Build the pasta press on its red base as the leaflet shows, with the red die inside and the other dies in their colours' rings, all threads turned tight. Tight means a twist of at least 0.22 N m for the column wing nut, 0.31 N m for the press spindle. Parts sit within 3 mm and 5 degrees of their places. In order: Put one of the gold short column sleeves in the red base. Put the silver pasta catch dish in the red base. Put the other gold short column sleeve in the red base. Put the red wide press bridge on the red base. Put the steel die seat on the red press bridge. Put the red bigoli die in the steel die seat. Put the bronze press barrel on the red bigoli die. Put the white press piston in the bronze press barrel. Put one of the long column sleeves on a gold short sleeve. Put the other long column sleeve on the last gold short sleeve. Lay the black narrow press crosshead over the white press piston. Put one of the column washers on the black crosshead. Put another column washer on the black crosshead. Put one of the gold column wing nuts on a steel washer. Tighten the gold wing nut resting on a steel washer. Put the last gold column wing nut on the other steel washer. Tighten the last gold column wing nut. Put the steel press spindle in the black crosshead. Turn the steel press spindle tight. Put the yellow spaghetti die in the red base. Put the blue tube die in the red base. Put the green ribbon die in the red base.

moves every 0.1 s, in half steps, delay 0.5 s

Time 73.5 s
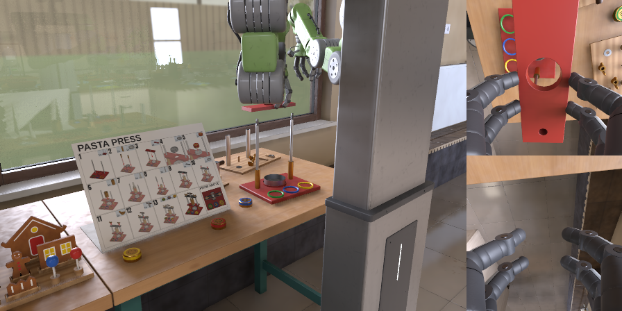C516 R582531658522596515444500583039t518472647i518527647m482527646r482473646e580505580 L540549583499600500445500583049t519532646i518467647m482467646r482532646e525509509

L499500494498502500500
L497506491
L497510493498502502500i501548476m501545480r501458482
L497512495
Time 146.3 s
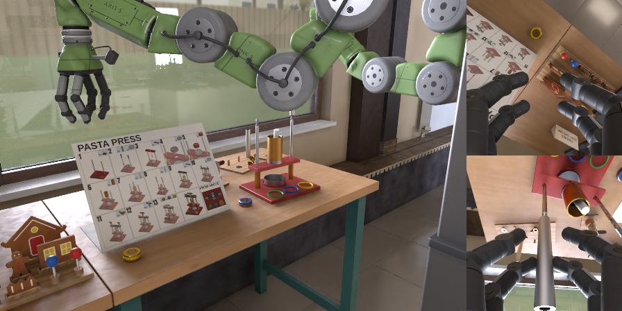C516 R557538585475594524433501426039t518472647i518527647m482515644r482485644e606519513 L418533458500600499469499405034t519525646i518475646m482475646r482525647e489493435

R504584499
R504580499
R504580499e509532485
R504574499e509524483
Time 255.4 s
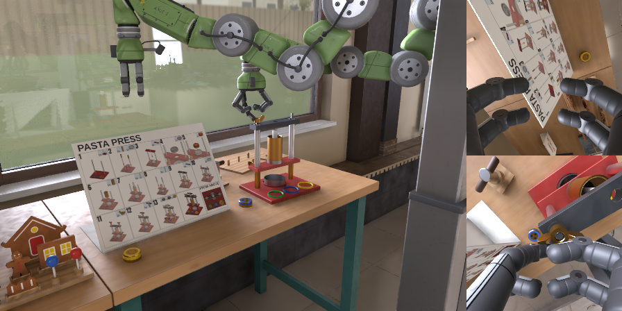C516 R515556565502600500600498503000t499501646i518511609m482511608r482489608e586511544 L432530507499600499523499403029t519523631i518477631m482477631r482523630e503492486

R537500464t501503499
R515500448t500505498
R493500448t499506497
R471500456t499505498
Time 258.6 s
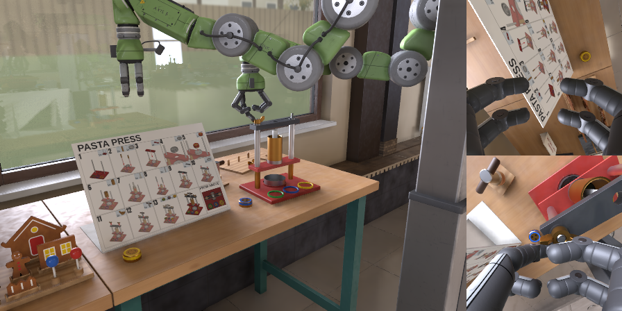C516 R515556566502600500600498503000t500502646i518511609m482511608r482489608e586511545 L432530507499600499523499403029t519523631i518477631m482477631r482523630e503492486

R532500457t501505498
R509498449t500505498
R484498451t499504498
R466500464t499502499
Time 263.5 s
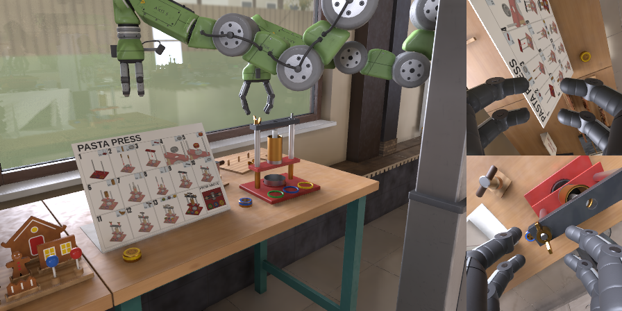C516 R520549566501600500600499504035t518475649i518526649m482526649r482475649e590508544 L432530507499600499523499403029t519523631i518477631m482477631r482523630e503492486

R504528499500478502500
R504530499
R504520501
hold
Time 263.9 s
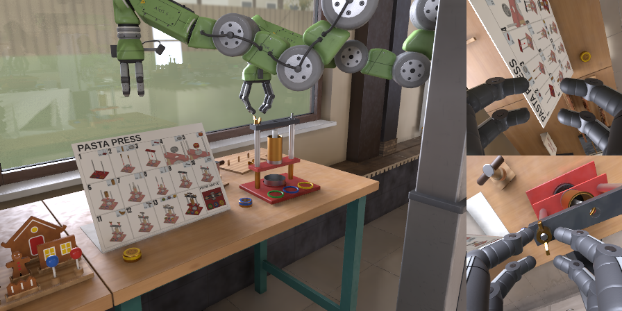C516 R520550566501600500596499529021t518482646i518519647m482518647r482482647e591508544 L432530507499600499523499403029t519523631i518477631m482477631r482523630e503492486

hold
hold
Rt500504500i500494500m500494500r500505500
hold
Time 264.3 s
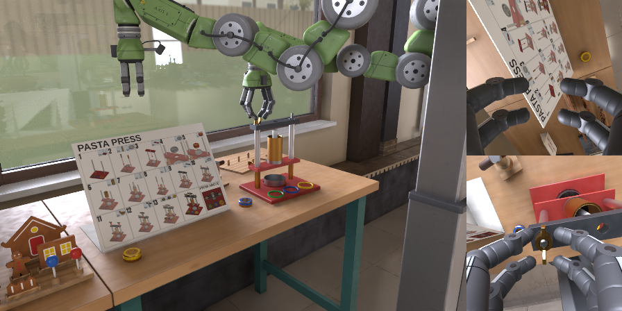C516 R520556566500600500591500541021t518482646i518519647m482518647r482482647e592511543 L432530507499600499523499403029t519523631i518477631m482477631r482523630e503492486

Rt500504500r500505500
Rt500505500i500494500m500494500r500506500
Ri500494500m500494500r500506500
Rt500505500i500494500m500494500r500506500
Rt500505500i500494499m500494499r500501499
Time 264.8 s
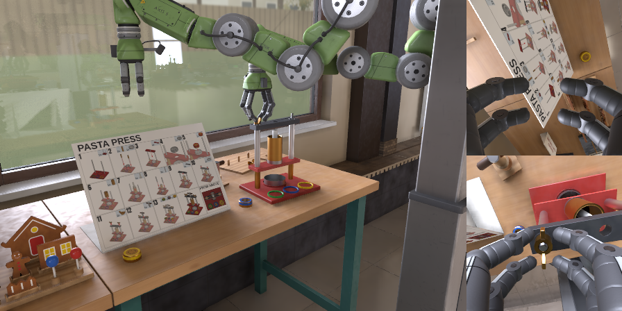C516 R520556566500600500591500541015t518484646i518515647m482515647r482485647e593511543 L432530507499600499523499403029t519523631i518477631m482477631r482523630e503492486

Rt500505500i500498499m500499499
Rt500507497i500488494m500487494r500514494
Rt500515492i500476487m500476487r500526487
Rt500521487i500468480m500467479r500534480
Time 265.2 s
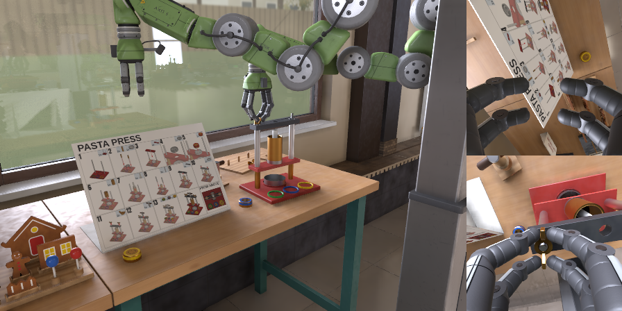C516 R520556566500600500591500541004t518489647i518509647m482509647r482490647e592511543 L432530507499600499523499403029t519523631i518477631m482477631r482523630e503492486

Rm500468480r500532481
hold
hold
hold
hold
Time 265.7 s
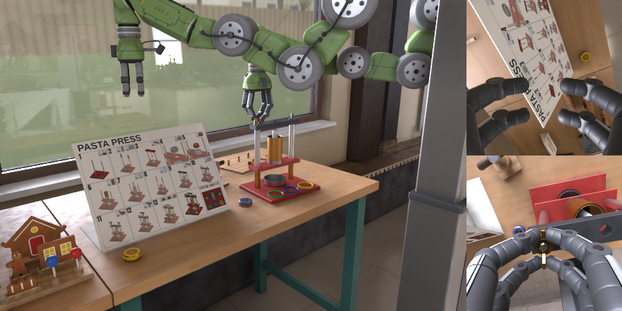C516 R520557566500600500591500541000t518492646i518507646m482507646r482492646e592512543 L432530507499600499523499403029t519523631i518477631m482477631r482523630e503492486

R504496499
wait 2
R504496499500528500500
R504496499500558500500
R504496499500572500500
R504496499500574500500
R504496499502574500500
R504496499502574500500
R504496499500572500500t500521488i500471482m500469480r500530482e496502501
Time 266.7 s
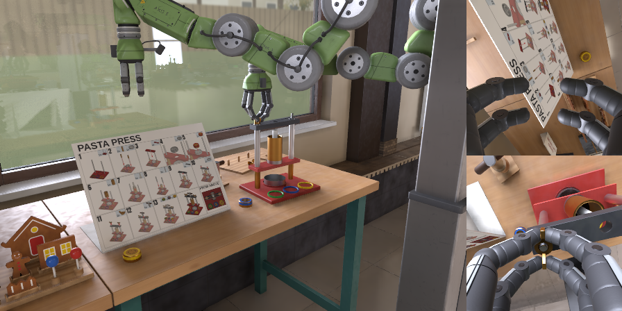C516 R520557566500600500597500523000t518492646i518506646m482507646r482492646e592512543 L432530507499600499523499403029t519523631i518477631m482477631r482523630e503492486

R504496499500574500500
R504496499500574500500e492498501
R504496499502574500500e494496501
R504496499500574500500
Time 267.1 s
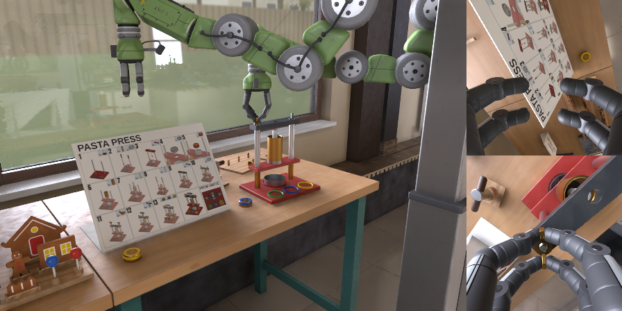C516 R520557566500600500596500471000t518491646i518506646m482507646r482492646e591515544 L432530507499600499523499403029t519523631i518477631m482477631r482523630e503492486

R504496499500570500500
R504496499500546500500
Ri500473483r500529483
hold
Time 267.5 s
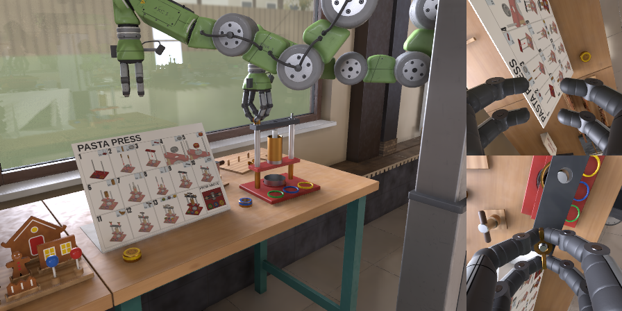C516 R520557566501600500569500428000t518491646i518505646m482507646r482492646e591516544 L432530507499600498523499403029t519523631i518477631m482477631r482523630e503491486

hold
R504496499500528500500
R504496499500552500500
R504496499500544500500
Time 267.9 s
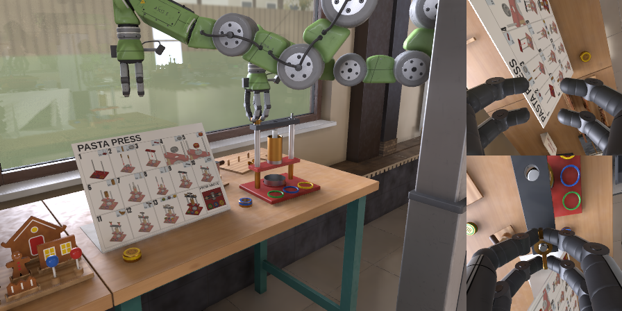C516 R520557566500600500542500409000t518490646i518505646m482508647r482493646e591517544 L432530507499600498523499403029t519523631i518477631m482477631r482523630e503492486

hold
Rt501523487i500475484r500527484
hold
R505496497500506498500
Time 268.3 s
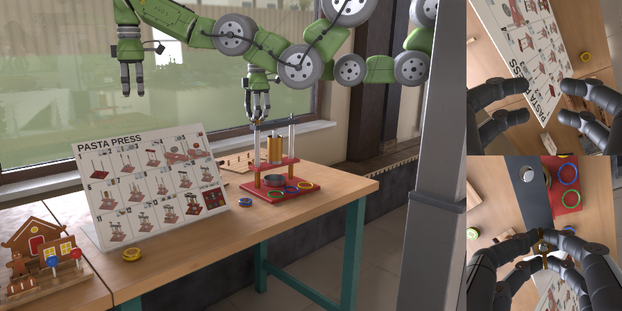C516 R520557566500600500527499404000t518490646i518504646m482508647r482494646e590518544 L432530507499600499523499403029t519523631i518477631m482477631r482523630e503491486

R504496499500530498500e494494501
R504496499500550500500
R504496499500542500500
Rt501524486i500476485m500466479r500525485
Re500486498
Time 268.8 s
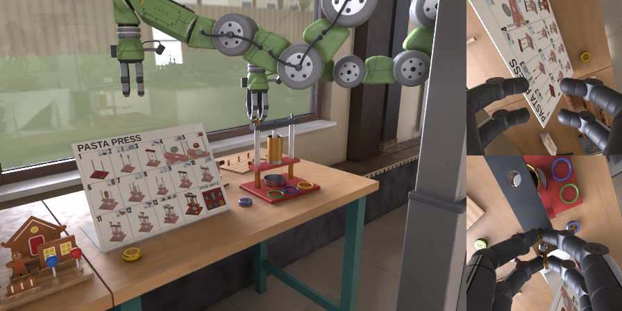C516 R520557566500600500520499402000t518489646i518504646m482509647r482494646e590518544 L432530507499600499523499403029t519523631i518477631m482477631r482523630e503491486

Re502484498
hold
hold
Lt500501500
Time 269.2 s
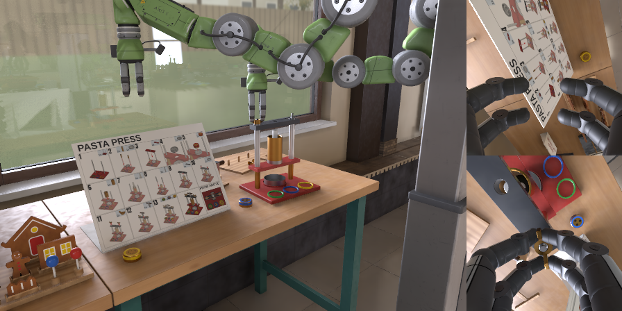C516 R520557566501600499496499400000t518488647i518503645m482510647r482495646e590518544 L432530507499600499523499403029t519523631i518477631m482477631r482523630e503491486

Rt501525486i499477486r499524486 Lt500506505i500494505m500494506r500506506
Lt500521514i500478514m500479515r500521515
Lt500534516i500460516m500461516r500539516
Lt500541511i500456510m500457510r500544510
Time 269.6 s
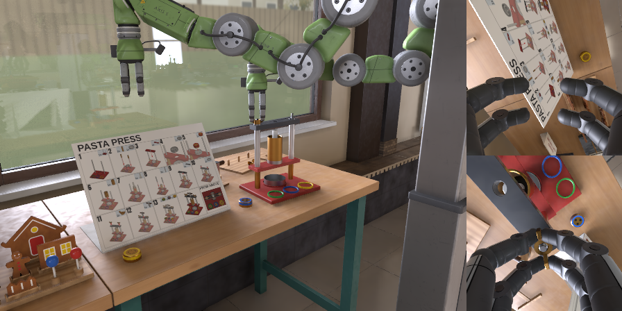C516 R520557566501600499496499400000t518488646i518503645m482510647r482495646e590517544 L432530507499600499523499403029t519523631i518477631m482477631r482523630e503491486

Ri499477486m499465478r499524486 Lt500529503m500469502
Lt500518499i500485499m500484499r500516499
Lm500495499
hold
Rt501520490i499483490m499472485r499518491 Lt499496500i500503500m500503500r500497500
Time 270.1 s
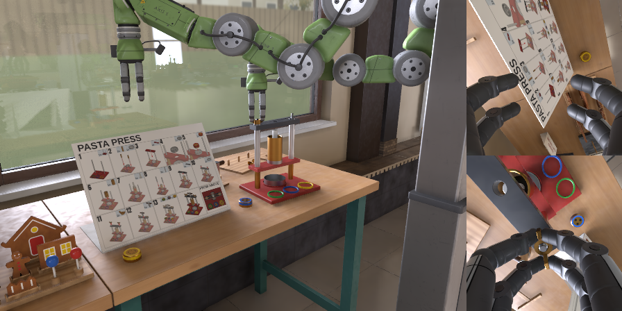C516 R520557566501600499496499400000t518488646i518503646m482510647r482495646e590517544 L432530507499600499523499403084t519549647i518449647m482450647r482550647e503491486

Rt500507497i500494497m500490496r500506497 Lt499489500i500508500m500508500r500491500
Rt500499500i500501500m500501500r500499500 Lt500488500i500511500m500512500r500488500
Rt500499500i500501500 Lt500491499i500511499m500511499r500489499
Rt500499500i500502500m500501500r500499500 Lt500494499i500510499m500511499r500490499
R504498499t500499499i500502499m500501499r500498499 Lt500495500i500511500m500511500r500489500
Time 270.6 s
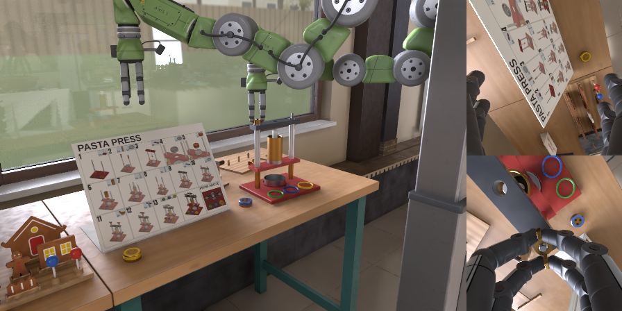C516 R520557566501600499496499400000t518488646i518503646m482510647r482495646e590517544 L432530507499600499523499403126t519573647i518427647m482427647r482574647e503491486

Rt500496499i500508500m500506499r500493499 Lt500495500i500512500m500513500r500488500
Rt501492499i500513501m500509499r500488500 Lt500494500i500512500m500513500r500488500
Rm500507500r500490501 Lt500493500i500512500m500512500r500488500
Rt501498500m500503500 Lt500492500i500512500m500512500r500488500
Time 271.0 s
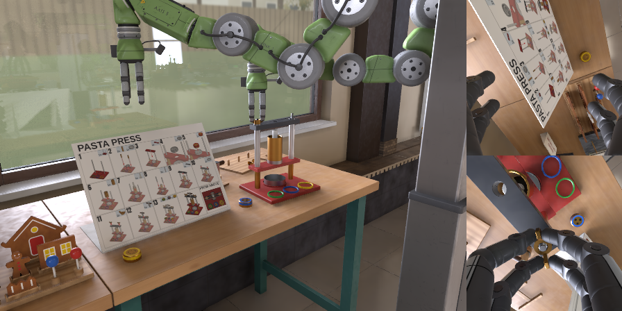C516 R520556566501600499495499400004t518485647i518505646m482512648r482492646e590517544 L432530507499600499523499403103t518560647i518441647m482441646r482559647e503491486

Rt500502500 Lt500492500i500512500m500512500r500488500
Lt500491500i500512500m500512500r500488500
Rt500502500i500501500 Lt500491500i500512500m500512500r500488500
Lt500491500i500512500m500511500r500488500
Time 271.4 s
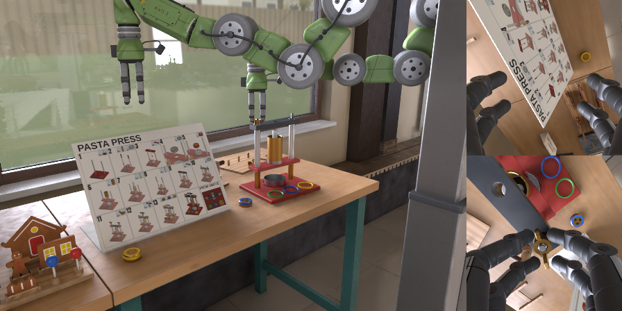C516 R520556566501600499495499400021t518478646i518515646m482519647r482483646e590517544 L432530507499600499523499403082t518552647i518454647m482455646r482546647e503491486

Lt500488500i500505500m500505500r500495500
Lt500488500i500505500m500505500r500495500
Lt500488500i500503500r500497500
Lt500498499i500506499m500505499r500495499
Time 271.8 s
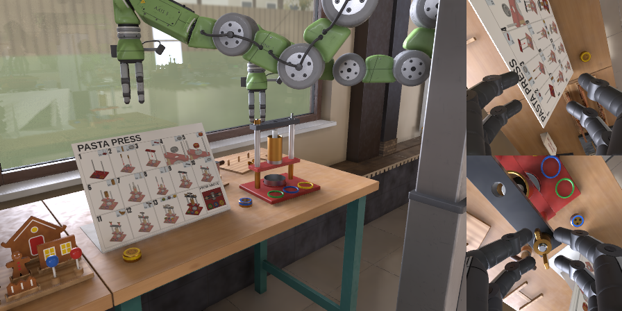C516 R520556566501600499495499400022t518480646i518518647m482519647r482481647e590517544 L432530507499600499523499403058t518542647i518468647m482469647r482532647e503491486

Lt500496498i500511497m500510497r500489497
Lt500499500i500501500m500500501r500499500
Lt500495500i500503500m500503500r500497500
Lt500500501i500495502m500495502r500505502
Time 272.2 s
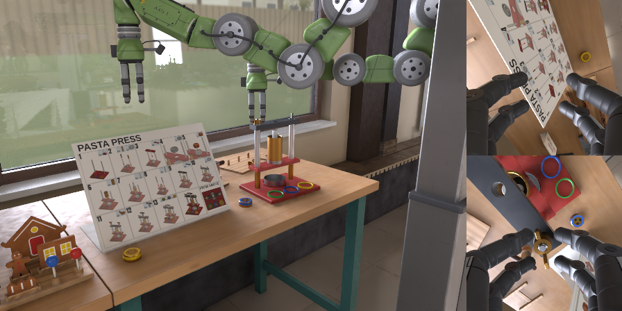C516 R520556566501600499495499400022t518481646i518519647m482519647r482481647e590517544 L432530507499600499523499403037t518528647i518475647m482476647r482525647e503491486

Lt500498501
hold
Lt500499500i500498500m500498500
Lr500501500
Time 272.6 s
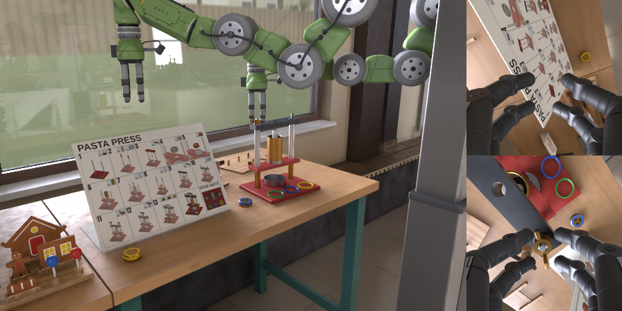C516 R520556566501600499495499400022t518481646i518519647m482519647r482481647e590517544 L432530507499600499523499403028t518525646i518480646m482480646r482519646e503491486

hold
hold
hold
hold
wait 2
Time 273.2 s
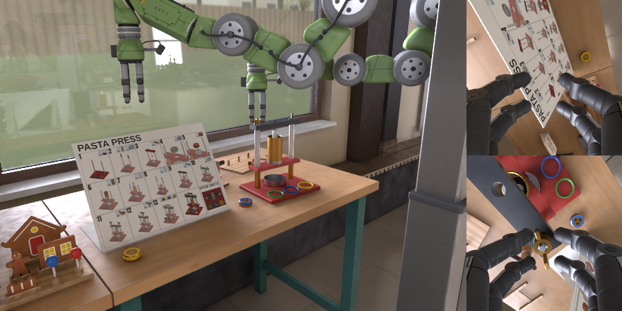C516 R520556566501600499495499400022t518481646i518519647m482519647r482481647e590517544 L432530507499600499523499403030t518523647i518477647m482477647r482523647e503491486

R504494499
R506474501
R509454506502502502500
R522448526502508502500
R540456551500514502500
R559460579499518504500
R573464598501522506500
R583472608501524506500
R589480607501524506500
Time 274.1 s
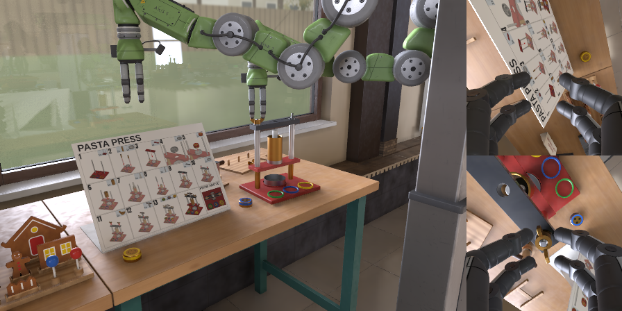C516 R521550567500600500493500400022t518481646i518519647m482519647r482481647e591512545 L432530507499600499523499403030t518523647i518477647m482477647r482523647e503491486

R594486603503524505500
R596492602503524505500
R597498598503524505500
R599502598503524505500
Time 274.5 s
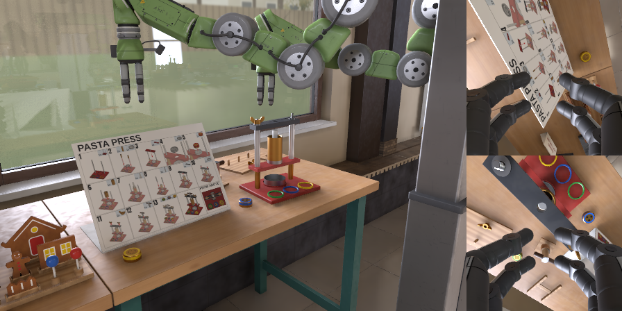C516 R532543584497600500480500402022t518481646i518519647m482519647r482481647e600509551 L432530507499600499523499403030t518523647i518477647m482477647r482523647e503491486

R601504596505524505500
R603502595505524505500
R606500591503524505500
R608494590504524503500
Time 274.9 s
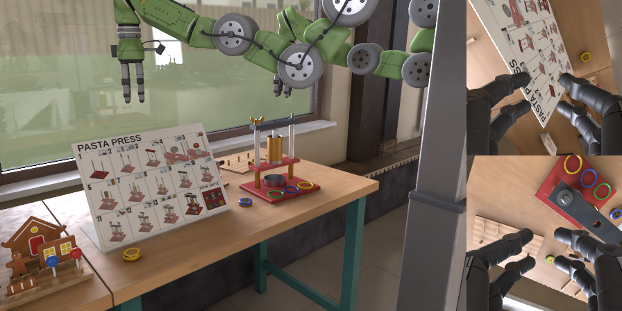C516 R551540605492600502463499407022t518481646i518519647m482519647r482481647e610511558 L433530507499600499523499403030t518523647i518477647m482477647r482523647e503491486

R609490586506524503500
R612486580505524505500
R615480576505524505500
R617472573508524503500
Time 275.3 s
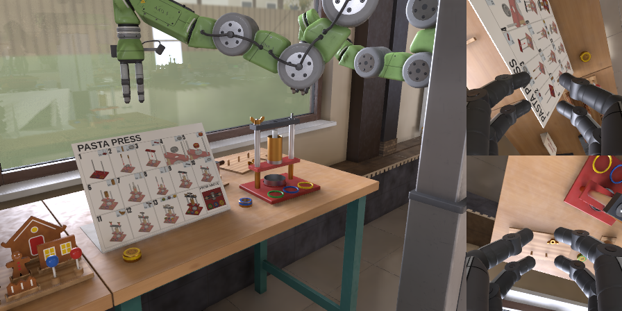C516 R571541625489599506448499414022t518481646i518519647m482519647r482481647e618513565 L433530507499600499523499403030t518523647i518477647m482477647r482523647e503491486

R616468569508524503500
R616470567506524503500
R613470564506524503500
R604472558506522503500
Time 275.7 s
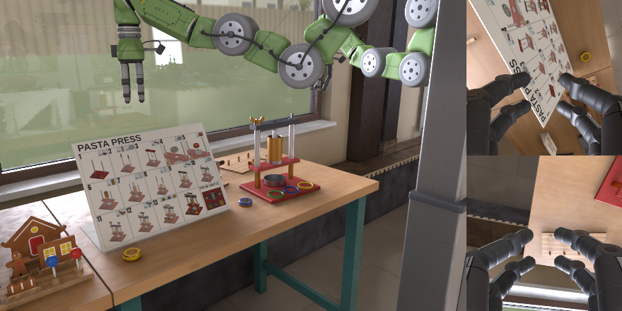C516 R594539642487599510434499424022t518481646i518519647m482519647r482481647e627513573 L433530507499600499523499403030t518523647i518477647m482477647r482523647e503491486

R581478546506516503500
R556484530504510501500
R528490513
hold
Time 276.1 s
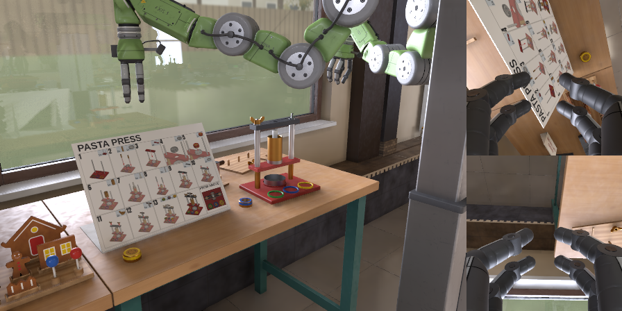C516 R617533657486598516423500437022t518481646i518519647m482519647r482481647e636509581 L433529507499600499523499403030t518523647i518477647m482477647r482523647e503491486

R500498498
hold
hold
R501500496500502500500
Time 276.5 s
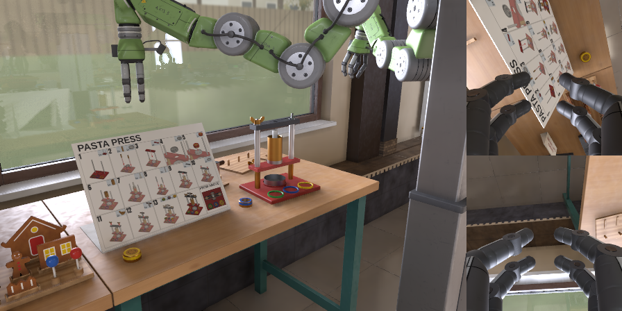C516 R632529666487597520417500445022t518481646i518519647m482519647r482481647e641507587 L433529507499600498523499403030t518523647i518477647m482477647r482523647e503491486

hold
B502501500
B507503500
R500498498 B516506500
